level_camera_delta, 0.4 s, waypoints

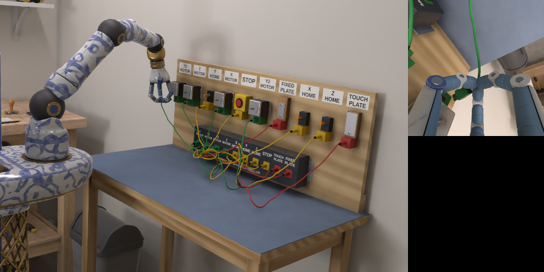R -150 367 2162, 16 98 12, -92 11 37, 0, tips 0 -6 134, 9 5 131, -5 7 135. Base. Camera 582, 2 23 97, 100 -7 0

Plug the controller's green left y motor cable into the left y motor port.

R511501489500500500500t500506496i498499499m507493494 B500516501
